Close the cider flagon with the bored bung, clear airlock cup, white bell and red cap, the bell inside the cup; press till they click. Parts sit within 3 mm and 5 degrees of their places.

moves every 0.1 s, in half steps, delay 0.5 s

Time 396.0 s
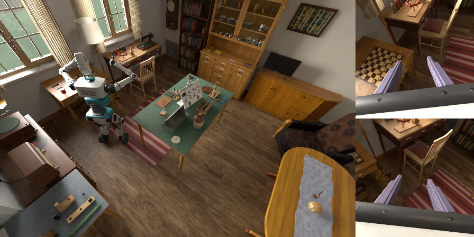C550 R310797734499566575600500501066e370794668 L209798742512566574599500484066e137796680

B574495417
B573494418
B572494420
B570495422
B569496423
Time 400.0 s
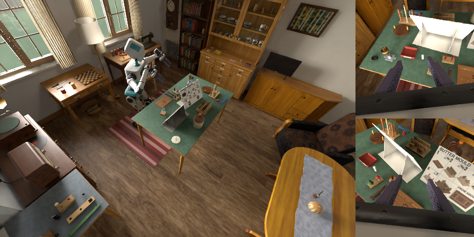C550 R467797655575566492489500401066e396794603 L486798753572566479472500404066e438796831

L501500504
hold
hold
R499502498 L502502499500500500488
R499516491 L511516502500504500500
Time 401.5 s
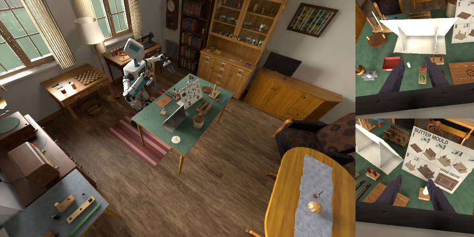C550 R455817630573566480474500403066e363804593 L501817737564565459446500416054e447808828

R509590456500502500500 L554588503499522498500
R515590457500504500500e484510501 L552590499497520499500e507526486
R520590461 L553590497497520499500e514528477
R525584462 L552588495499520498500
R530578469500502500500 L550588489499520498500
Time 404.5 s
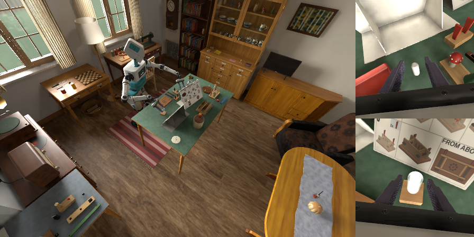C550 R470878603572565477470501405063e351824593 L541885729535562430411500455054e450837810

hold
hold
hold
hold
hold
R500480500 L500480500500498500500
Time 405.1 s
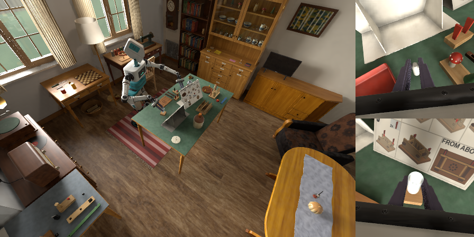C550 R470878603572565477470500405035e351824593 L541885729535562430411500455019e450837810

R499456503 L496456501500496500500
R497426509 L481428503500488500500
R491408520 L464410504500482500500
R487400532500498500500 L453404505500480500500
R486402540e509468496 L448404505498480501500
R483404544500498500500 L446408504499480503500
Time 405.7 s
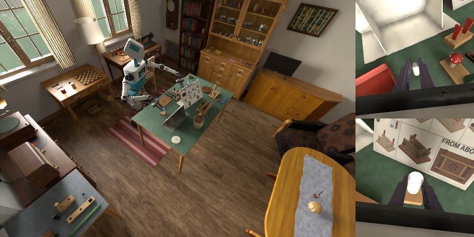C550 R470877603572565477470500405035e351823593 L541884729536562430411500455018e450836810

R481406548 L444408506499480503500
R481406551500496500500 L443408504498480501500
R481406551 L444410506500480500500
R481408551 L441410505501480502500
R482410553500498500500 L441410505499478503500
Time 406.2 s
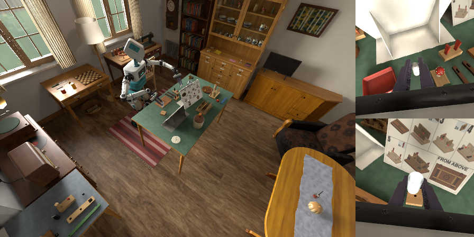C550 R468853609573565478470501404035e351816591 L531861730547562437419501441018e446825825

R480410554 L439410506499478503500
R480410554501498502500e549454513 L439410506501480502500
R481412551501498502500 L437412505501480502500
R483418547500498500500 L437412505501478502500
R488438536 L438416504501480502500
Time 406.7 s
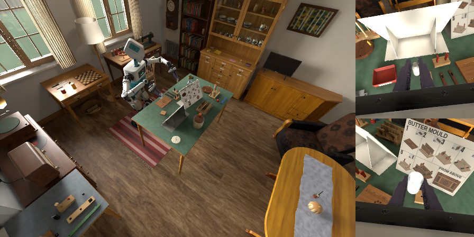C550 R462827623573565479472500404035e358810592 L516836732558562447432501426018e444817831

R492462524500498500500 L443420504501482502500
R496482512 L456440502501486502500e518448465
L471462502501490502500e511464476
L487482502e506484487
hold
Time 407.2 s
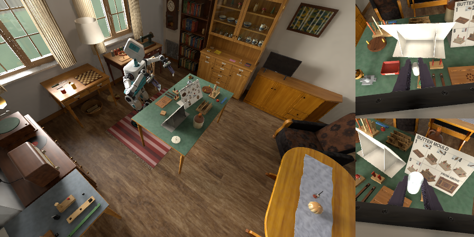C550 R456801638574565481475500403035e374796597 L497809734569561461450500413018e450804824

hold
hold
hold
B497500495
B493500486
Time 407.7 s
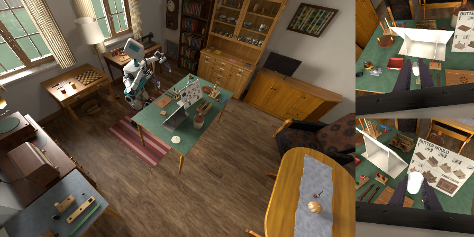C550 R455798640574565482475500403035e375795597 L489797735572562468459500409018e452796819

B487500475
R496498498 L496498498 B482501464
B477501455
R497500499 B473501447
B469502439
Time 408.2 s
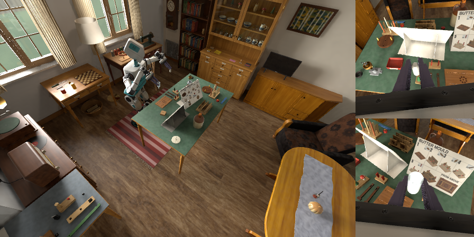C550 R454798639573565481474500403035e374795597 L488798734571562467458500409018e453796818

L499498498 B466502433
R498498501 B463502428
B462503424
R497498499500502500500 B461503421
B460503421
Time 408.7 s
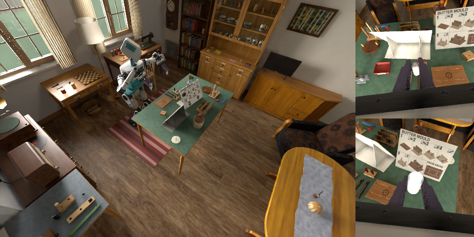C550 R427798629569565469459500409035e345795600 L476798716565562456444500417018e455796807

R500500500 L500500500 B460503422
B461503423
B463503426
B465502431
B468502437
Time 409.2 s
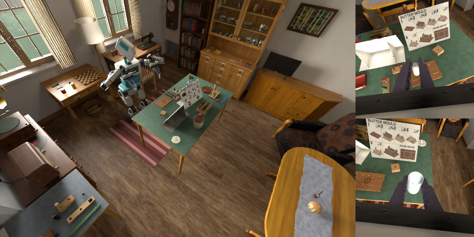C550 R377798621558565451434501424035e292795616 L449797691550562440423500436018e454796785

R503500501 B472501444
L503502501 B476501452
L503502501 B480501461
B485501471
B491500481
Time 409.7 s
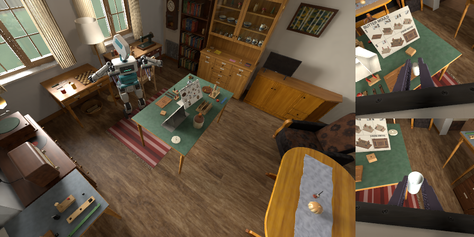C550 R328798628542565436416501446035e244795648 L417797676531562428408500460018e448796763

R503502498 L502500499 B496500491
R503502498 L503502501 B502500494
B510500489
B519499479
L498502494 B528499468
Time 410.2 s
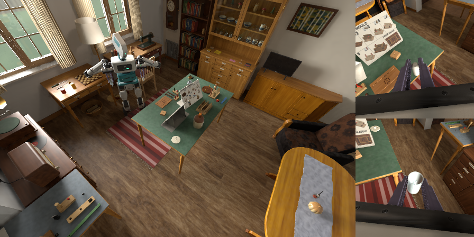C550 R303798638531565431409501459035e221795673 L398797672520562424403500475018e441796752

R498502497 B536499459
L499500496 B543498451
B549497444
R498502497 B554497437
R496502498 L496500498 B559496431
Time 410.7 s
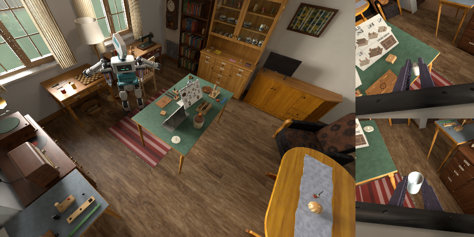C550 R297798634527565429407500464035e217795674 L394797662516562423402500480018e441796743

B564496426
B567495423
B569495421
B569495420
B569495420
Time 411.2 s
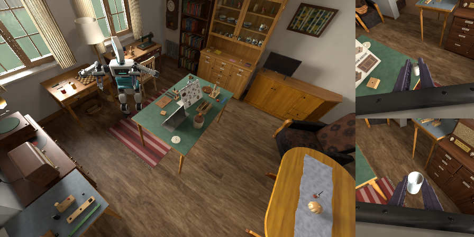C550 R274798614512565425401500484035e205795670 L375797621499562422400500501018e438796694

B568495421
B566495424
B562495428
B558496433
B553497439
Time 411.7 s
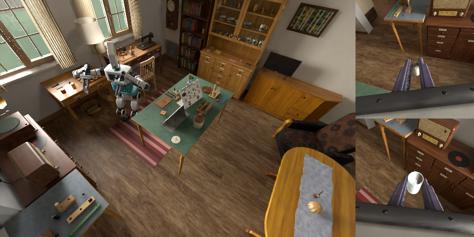C550 R235798594490565425401500514035e186795669 L333797572476562425405500530018e416796624

B547498446
L503500501 B540498454
R503498501 B532499462
B524500472
L504498502 B516500481
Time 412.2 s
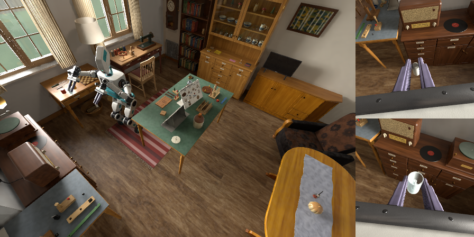C550 R195798587470565431409501541035e168795673 L283797539457562435417500555018e376796565

R503498501 B508500491
L504498502 B505500502
R503498501 B511500513
B521501524
B532501535
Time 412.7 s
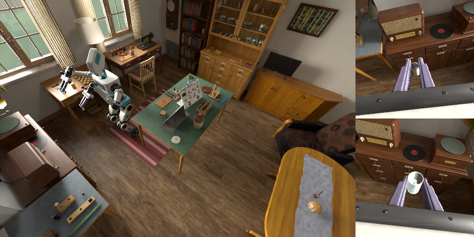C550 R174798588460565436416501554035e158795677 L254798527448562442426500567018e346796537

R498504494503498501500 L499504496 B541502546
B549502555
R502500496500500500500 B556503563
L501500497 B561504569
B564504573
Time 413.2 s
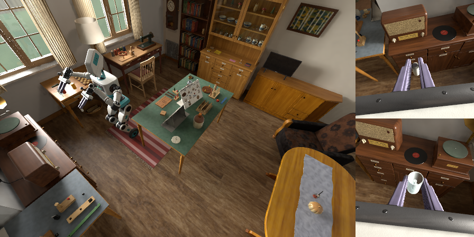C550 R173797578462565434413501550035e154795669 L256797520450562439423500564018e345796533

L503500498 B566504575
B567505576
B566505576
B564505573
B560504568
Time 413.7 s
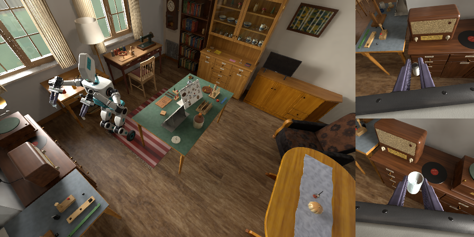C550 R179798527479565427404500528035e141794616 L273797491465562430410500544018e357796525

B554503562
L498500501 B548502555
B540502546
B531501535
R498498504 B521501524
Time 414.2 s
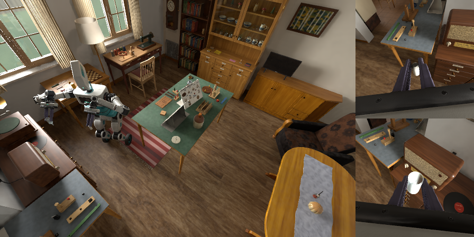C550 R203798470500565424400500500035e141794543 L304797461486562423402500517018e374796518

B511500513
L497498502
hold
R498500501
hold
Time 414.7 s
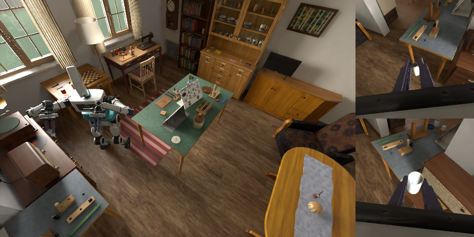C550 R226798438513566426402500483035e153794496 L326798448500562422400500500018e386796516

hold
hold
hold
B502500503
B509500511
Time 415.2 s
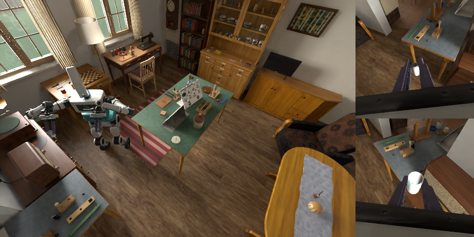C550 R227798437514565426402500481035e155795491 L327797447501562422400500498018e387796516

B519500522
B529501534
R504502495 L502502496 B538502546
B545502555
L504502499 B552503563
B557504569
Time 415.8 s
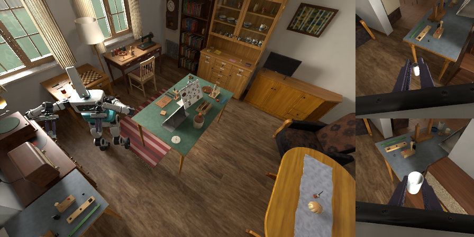C550 R232797432517565426402500478035e158795484 L331797446504562421400500495018e390796516

R503502498 B561504574
B563504576
B563504577
B562505575
B559505572
